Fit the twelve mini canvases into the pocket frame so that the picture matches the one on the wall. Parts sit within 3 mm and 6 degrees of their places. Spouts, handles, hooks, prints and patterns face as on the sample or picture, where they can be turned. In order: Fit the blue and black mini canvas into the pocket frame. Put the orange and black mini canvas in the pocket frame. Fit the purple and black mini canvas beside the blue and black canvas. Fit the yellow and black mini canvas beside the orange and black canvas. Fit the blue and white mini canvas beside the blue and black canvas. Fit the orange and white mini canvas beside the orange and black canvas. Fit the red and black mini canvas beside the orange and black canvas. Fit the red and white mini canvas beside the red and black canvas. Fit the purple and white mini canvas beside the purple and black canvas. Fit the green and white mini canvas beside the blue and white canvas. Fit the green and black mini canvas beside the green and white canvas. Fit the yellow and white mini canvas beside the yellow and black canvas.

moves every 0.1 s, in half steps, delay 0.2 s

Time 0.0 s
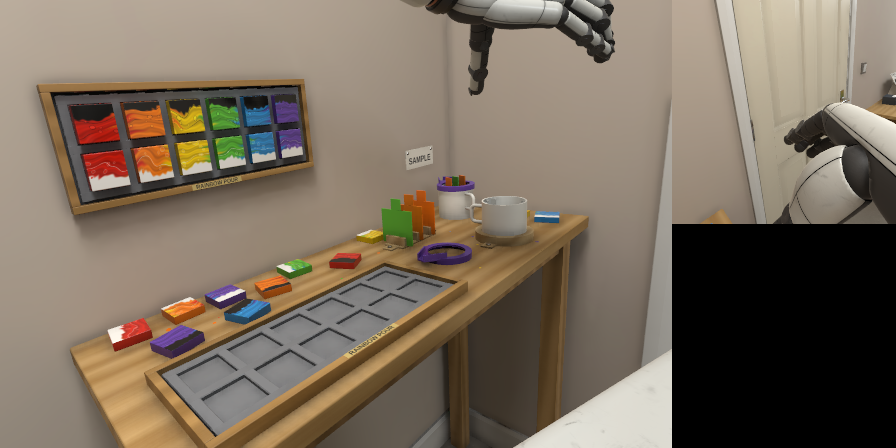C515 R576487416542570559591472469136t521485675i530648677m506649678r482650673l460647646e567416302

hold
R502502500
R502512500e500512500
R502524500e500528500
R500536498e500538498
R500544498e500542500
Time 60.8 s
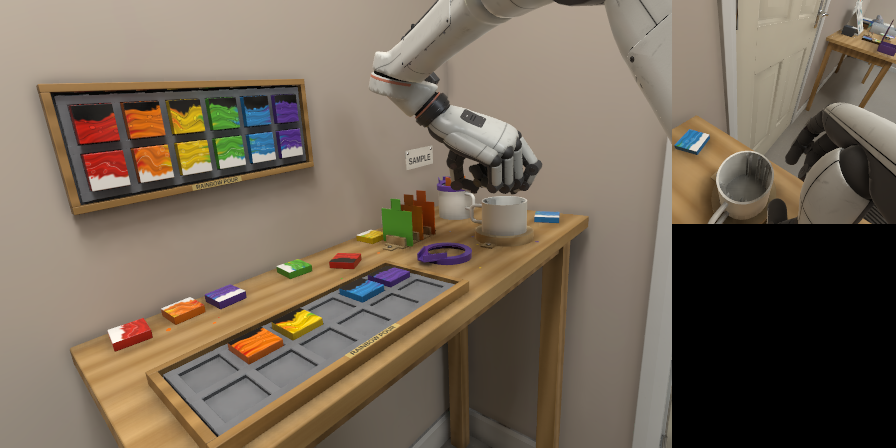C515 R574542444521592532583501444031t522530658i523603659m509562605r486558593l470555585e558470338

R588502564502494500500
R585516561502494498500
R583530561502494498500
R581542558502494500500
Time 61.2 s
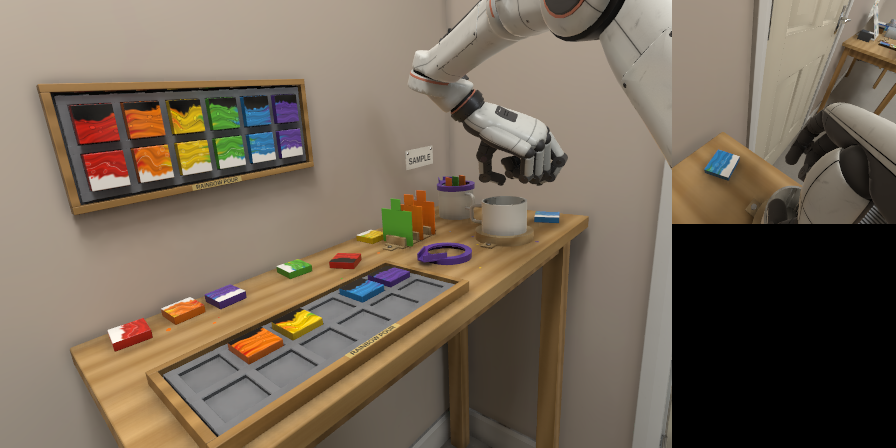C515 R593543458519593533585501448031t522530658i523603659m509562605r486558593l470555585e564475347

R578550556502494500500
R564556547
R550554537502496500500
R529538521
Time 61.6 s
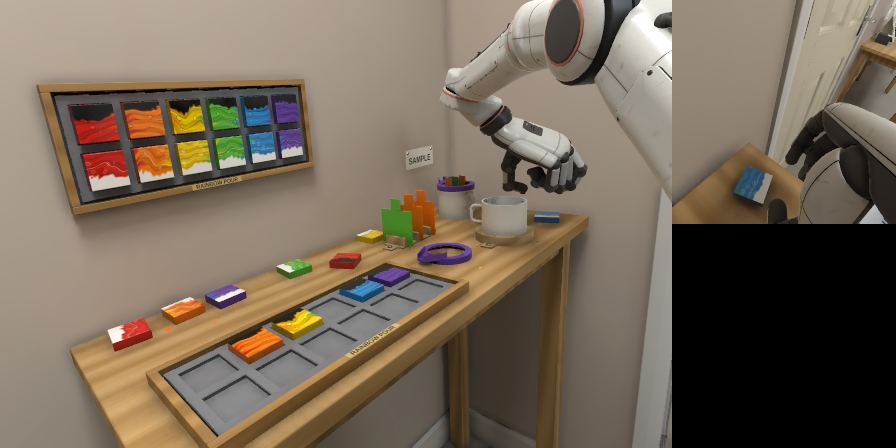C515 R610552470518593532587500451031t522530658i523603659m509562605r486558593l470555585e570484357

R511522506
R500508500
hold
hold
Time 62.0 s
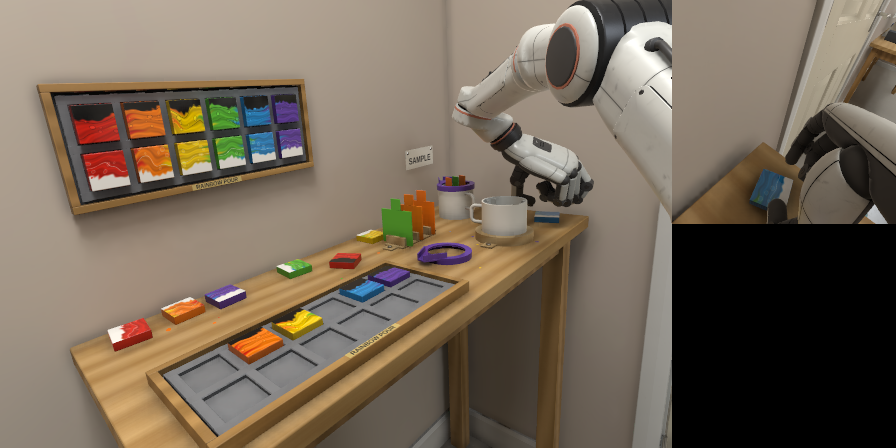C515 R615560475517593533588501452031t522530658i523603659m509562605r486558593l470555585e572490362

hold
hold
R498498498
hold
R497498496
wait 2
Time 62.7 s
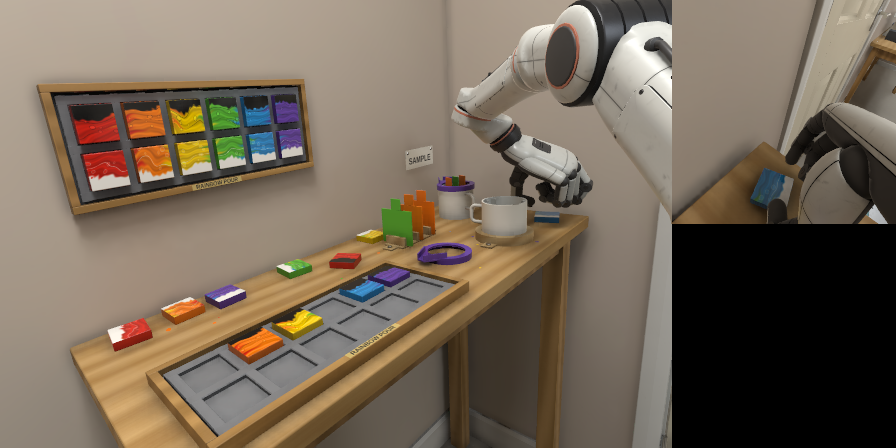C515 R615560475518593533588501452031t522530658i523603659m509562605r486558593l470555585e572490362

hold
R503506506
R506516511
R508522511
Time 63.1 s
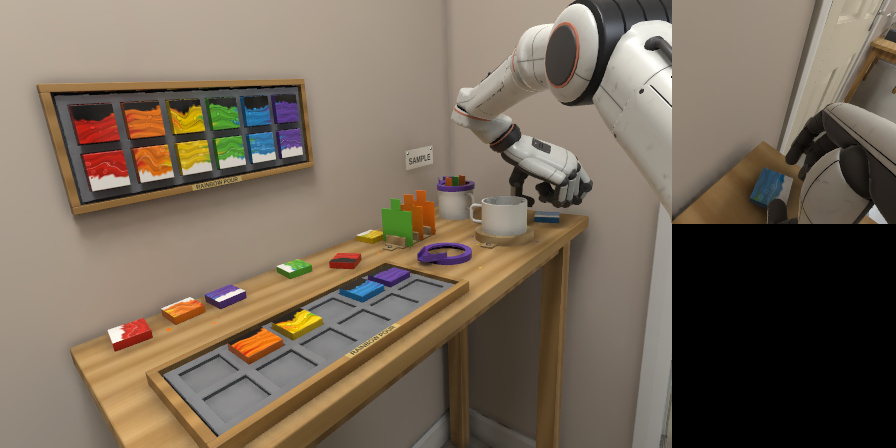C515 R615560475518593534588501452031t522530658i523603659m509562605r486558593l470555585e572490362

R505520507
R503516504
R502510500t501503497i500497497
R502506498t502505497i501495497
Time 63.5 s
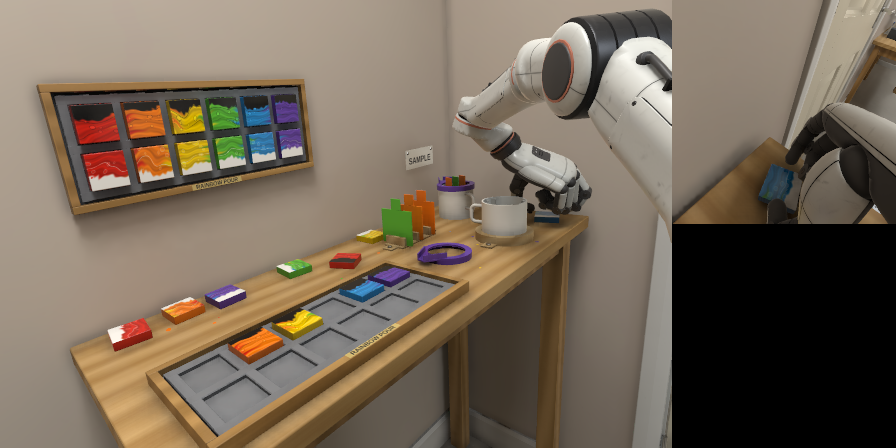C515 R616565477518593533588501452031t522530658i523603659m509562605r486558593l470555585e573493365

R500502498t501505498i501495498
Ri501495500
Rt499497501i500499500
Rt500499501i500498499m500500499
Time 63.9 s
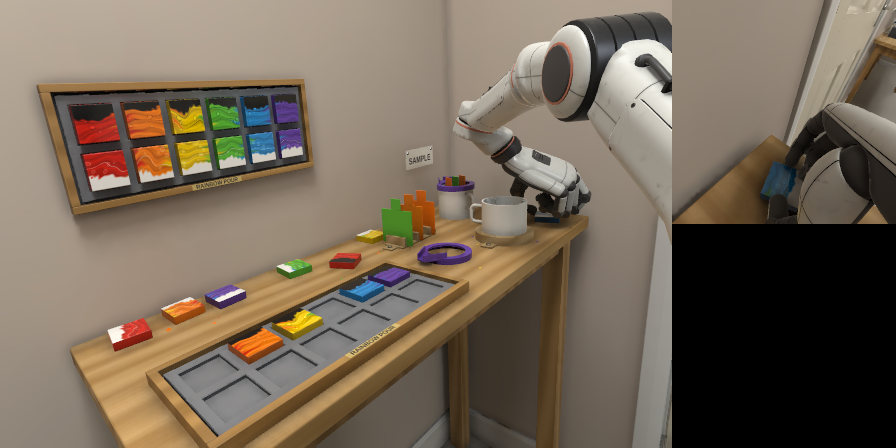C515 R616567477518593533588501452025t524534655i524599656m509562605r486558593l470555585e573494365

Rt500502500i500497498m500500496r500500497l500501497
Rt501508497i501492498m500499495r500500496l501500496
R500494498m500500495r500500496l501501496
R500486498m500500495r500500496l501501496
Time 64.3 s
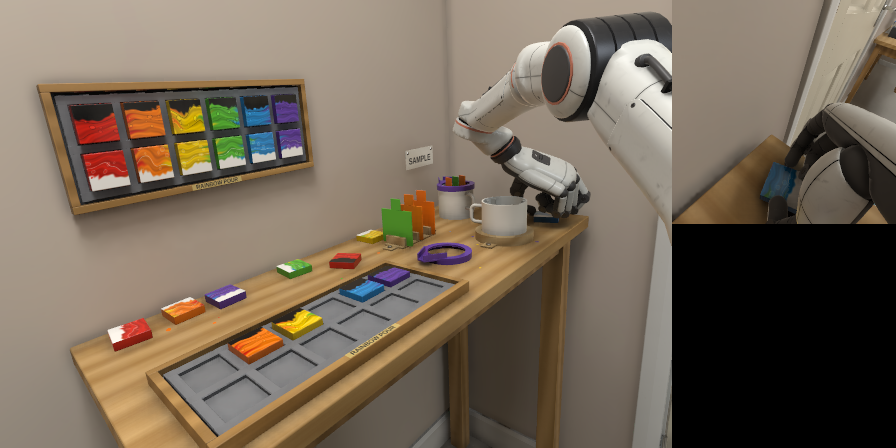C515 R616567477518593533588501452025t523533656i524597656m509562603r486558592l470556583e573494365

R497470494m500500496r500500496
R489448488500496500500m500500496r500501496l500501497
R477432476500492500500t500507498m500500496r500501496l500501497
R459430459500486500500
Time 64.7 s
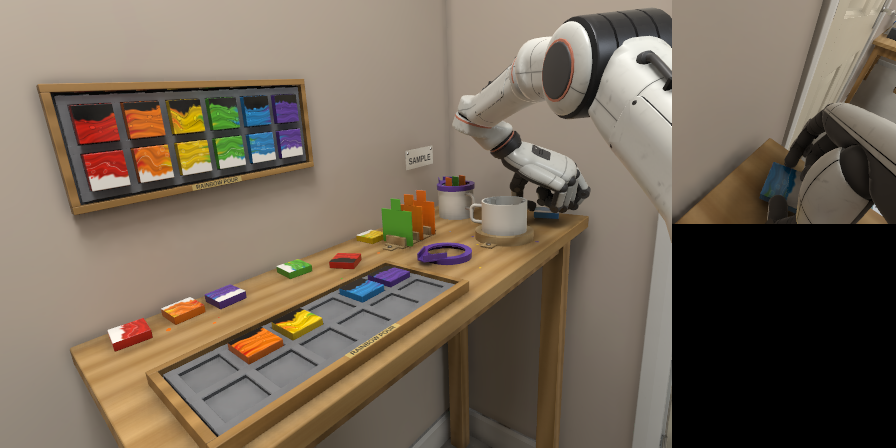C515 R616563477517593533588501452025t524533655i524597657m509562597r486558586l470557578e573493365

R445434446500480500500m500500496r499501496l500501497
R439436439500478500500
R437438437500478500500m500501497r499501497l500501497
R436436435500478500500
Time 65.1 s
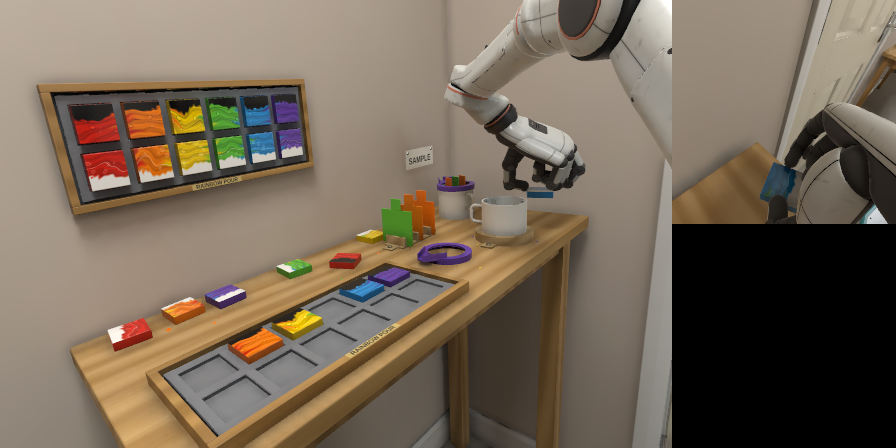C515 R606548468513592536593501464025t523533655i524597657m509562592r486559582l470558574e570479352

R434438433498478500500m500502498r500502498l500501499
R432444434498476500500
R430458432498474500500
R427476429498474500500
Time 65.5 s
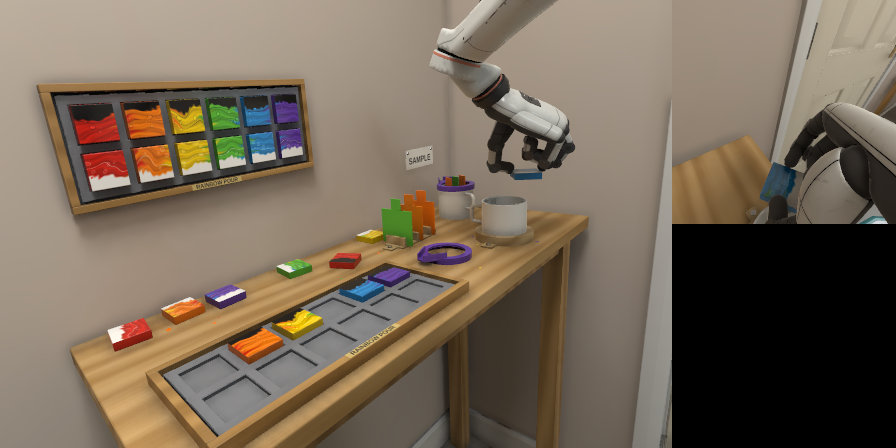C515 R592535454507592538598500480026t523533655i524597657m509564589r486560580l469560572e567466332

R424490425498474500500
R425498427498472502500
R424500425498472502500
R424500425498472502500
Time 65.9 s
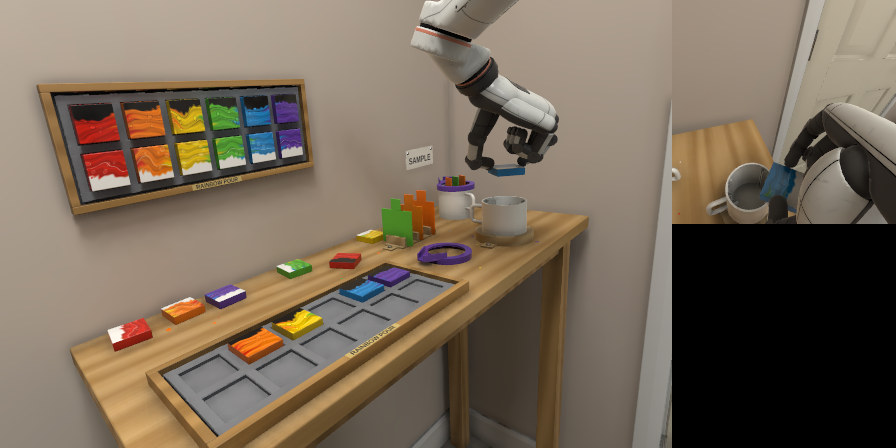C515 R575531438500592539600500501026t523533655i524597657m509564589r486561579l469560572e567459312

R425498427498472502500
R425498427498472500500
R425500427498472500500
R425506429498472502500
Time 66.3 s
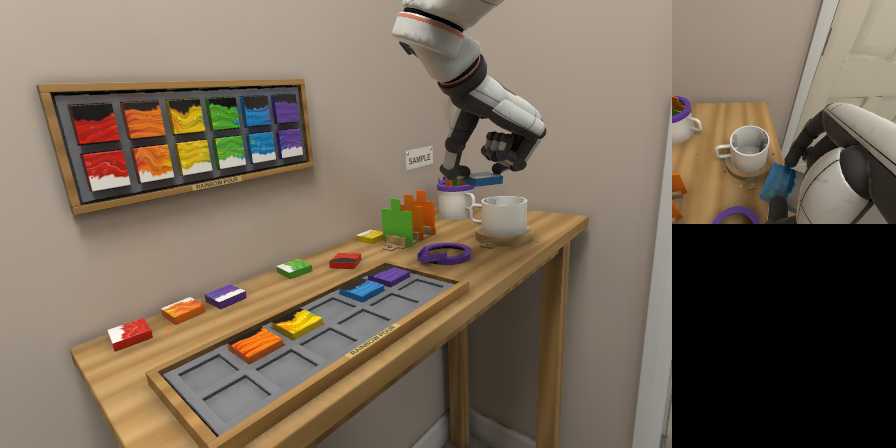C515 R558531422492592538598500522026t523533655i524597657m509564589r486561579l469560572e571457294

R425516431496472503500
R428534433496472503500
R430548436498474502500
R433556438498476502500
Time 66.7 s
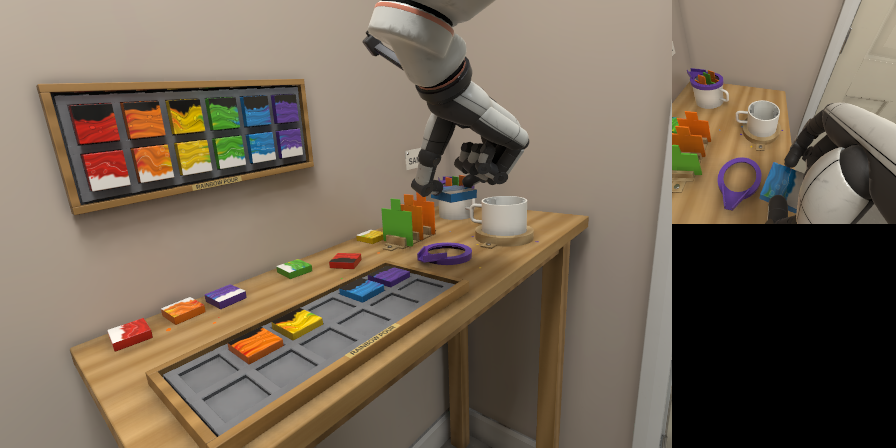C515 R541533406485592535591499542026t523533655i524597657m509564589r486561579l469560572e579458282

R433558438496476503500
R433560438496474503500
R438560445498476502500
R446560453498480502500
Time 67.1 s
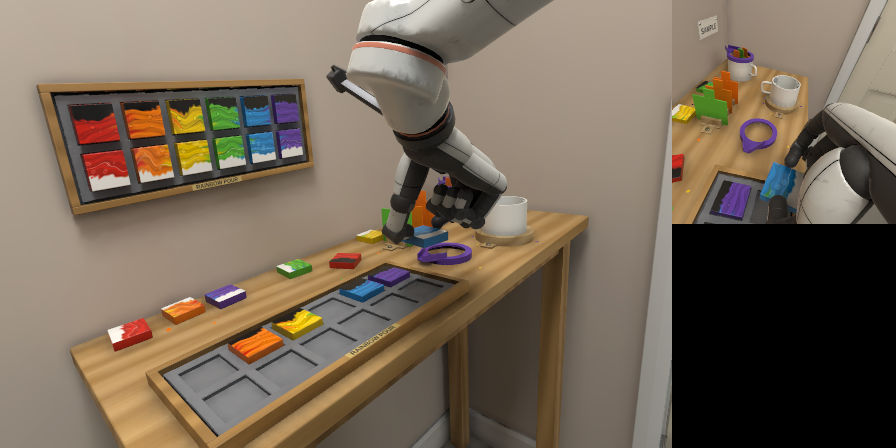C515 R526546392478592532582499557026t523533655i524597657m509564589r486561579l469560572e585459279

R461554465498484502500
R480536483
R495520495
hold
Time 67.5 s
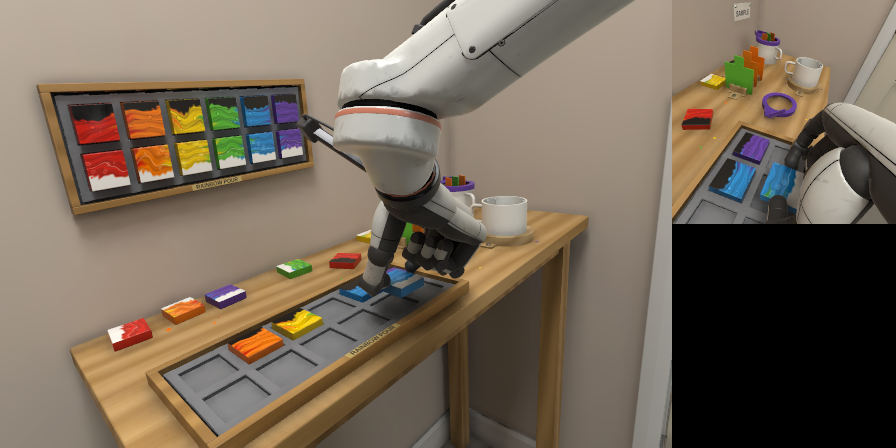C515 R516558382474592529574499568026t523533655i524597657m509564589r486561579l469560572e587459281

R502502502498500500500i502492496
hold
hold
hold
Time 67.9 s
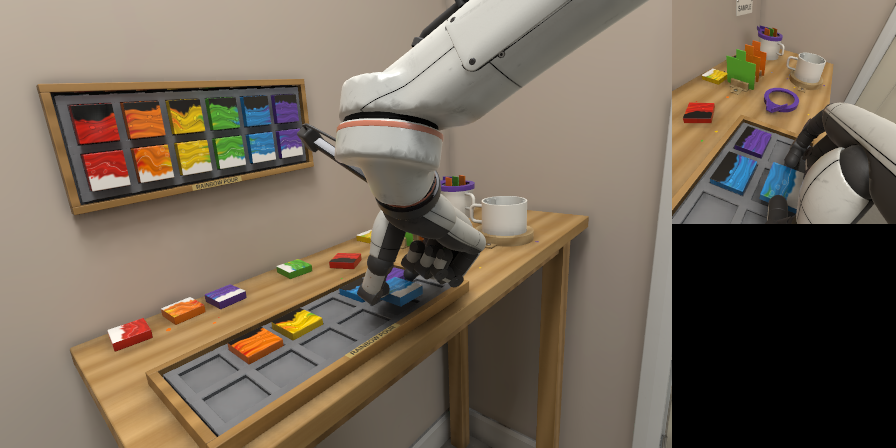C515 R516560382474592528573500568026t523533656i524597656m509564589r486561579l469560572e587459282

hold
R500500502
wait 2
R502498502
hold
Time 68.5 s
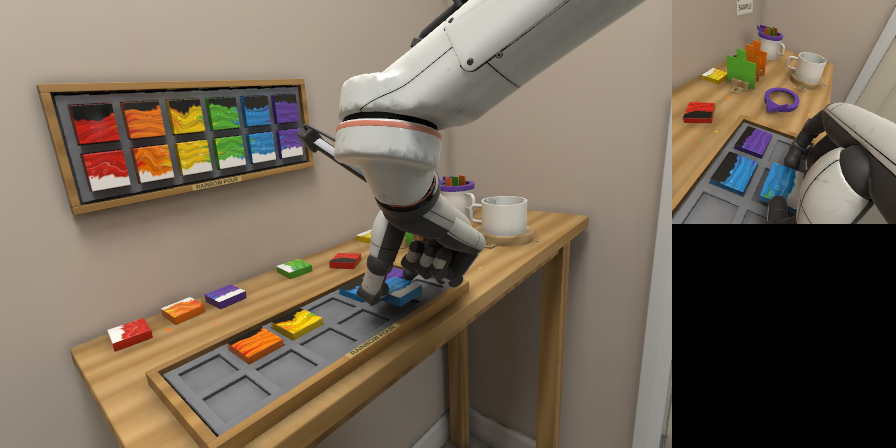C515 R516560382474592528573500568027t523532656i525596656m509564589r486561579l469560572e586459282

R500500502498500500500
R497508507492500500500
R494518511484500501500
R494518511484500501500
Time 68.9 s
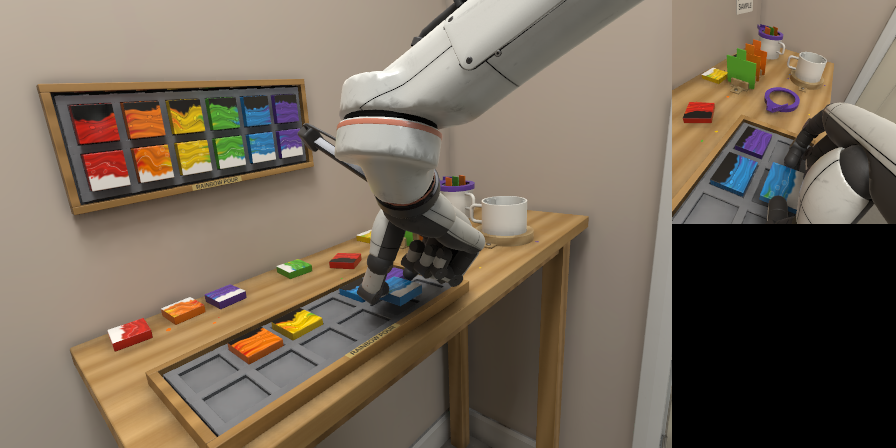C515 R516560382474593527573501568027t523532656i525596656m509564589r486561579l469560572e586459282

R500514508488500500500
R501506506496500499500
R499504506504500499500
R500506502513502502500
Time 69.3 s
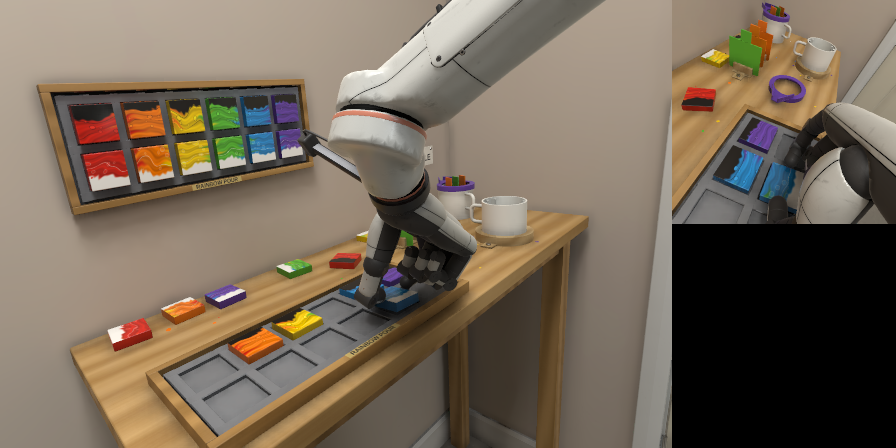C515 R515564384474595517574508567027t523532656i525596656m509564589r486561579l469560572e581458285

R502508498521502502500
R502506498517500503500
hold
hold
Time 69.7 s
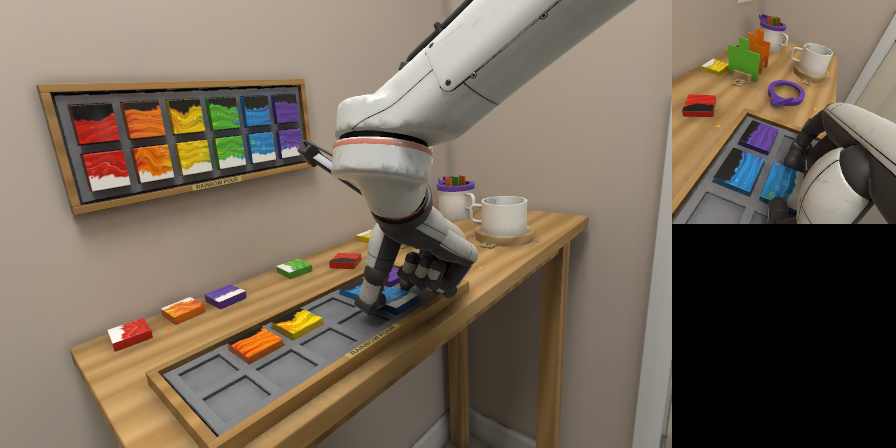C515 R515565385473592527574502567027t523532655i525596656m509564589r486561579l469560572e581458285

Rt501506499i500494499
R502500500t500502500i500498500
Rt500499500i500501500
hold
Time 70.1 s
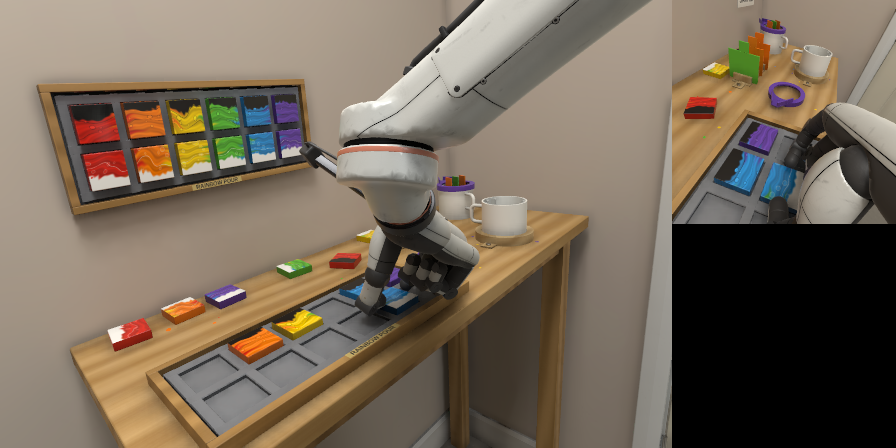C515 R515565385472592528574502568027t523532655i524596656m509564589r486561579l469560572e582458285

Rt500498500i500502500
hold
Ri500501500
R500498500t500501500i499501500m500498506r500500504l501497503
R500496498t500502499i499501500m500497510r500498505l500498504
R500490498t501503499m500498512r500497510l501497508
R500484500i500501500m500500509l500499505
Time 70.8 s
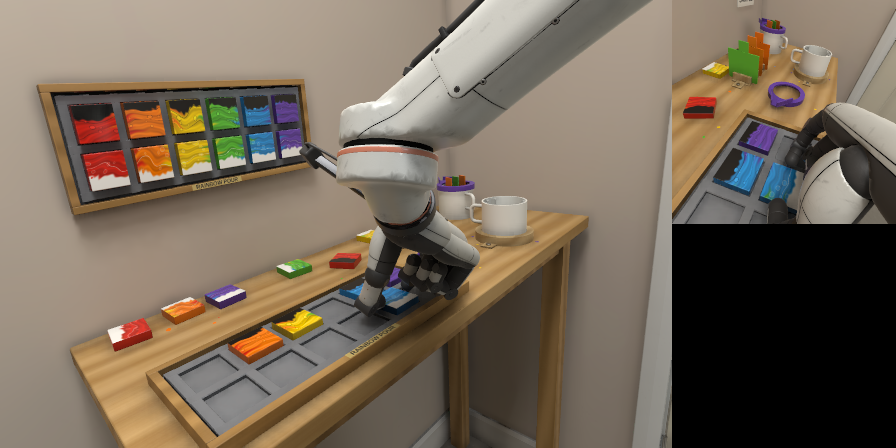C515 R515565385473592528574502567029t523530656i524598656m509564590r486561580l469559573e582458285

R492468502m500501506r500500505
R478454502t500499500i500502500r500500503l501500502
R448452506t499497503i499504503m500500502r500500503l501500502
R419464512502498502500l501500502
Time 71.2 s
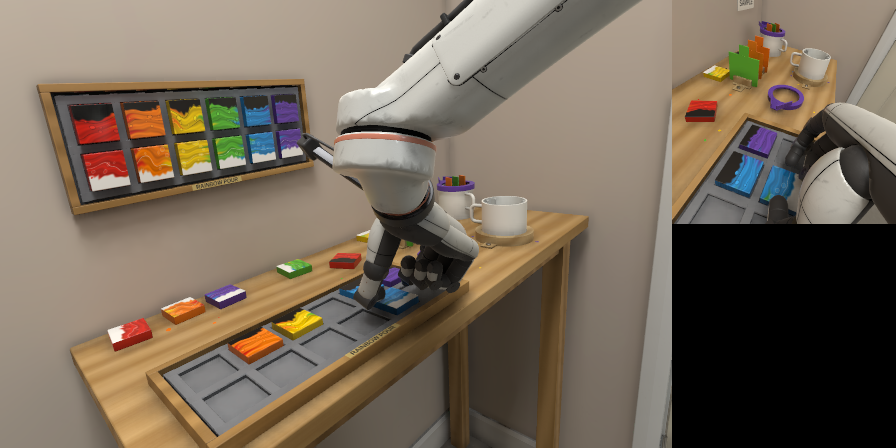C515 R514561385473592528574501567026t523533655i524599656m509562603r486558590l469556580e583458284

R399480516r500499502l500500502
R395494514502498502500i500500501l500500502
R391498513503498504500
R392500513503496506500l501499501
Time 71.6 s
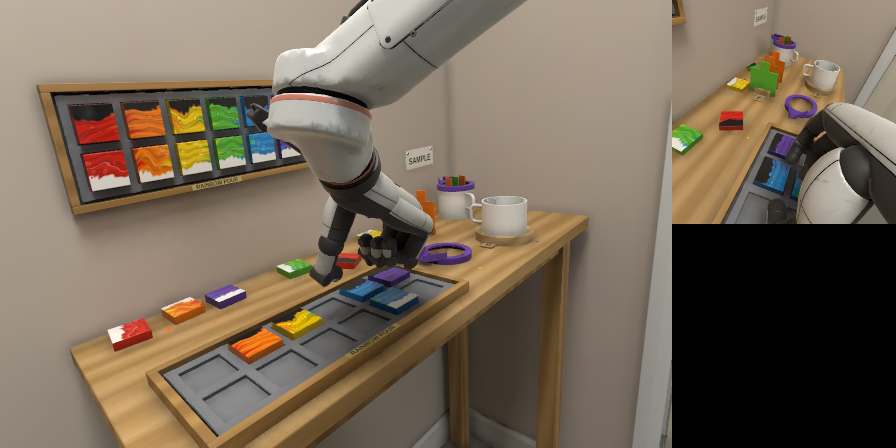C515 R498553386472592529573501568031t523530658i523603659m509562605r486557593l470556583e575457290

R395500514
R395500514503496504500
R395498514
R395498514503496506500
